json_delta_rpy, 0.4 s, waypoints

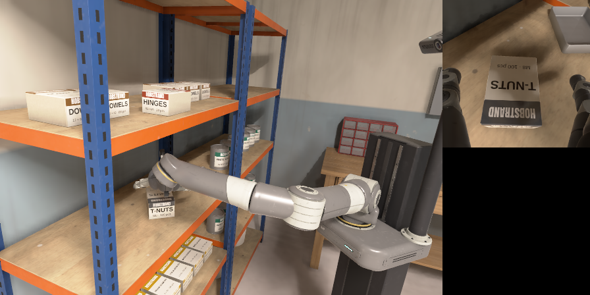R 706 -356 124, -7 -84 -53, -100 8 1, 152, tips 0 -92 176, 30 125 157, 0 90 178, -30 124 157. Camera 903 672 592, -38 -88 -29, -92 38 6

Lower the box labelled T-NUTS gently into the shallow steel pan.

{"arm": {"position": {"x": 1.5, "y": -3.1, "z": -18.0}, "rotation": {"roll": 0.0, "pitch": -0.1, "yaw": 0.3}, "grip": 0.97, "thumb": {"thumb_x": 0.0, "thumb_y": 8.5, "thumb_z": 0.0}, "index": {"index_x": 0.0, "index_y": -0.6, "index_z": 0.5}, "middle": {"middle_x": 0.0, "middle_y": -8.5, "middle_z": 0.0}, "ring": {"ring_x": 0.0, "ring_y": 0.1, "ring_z": 0.7}}}
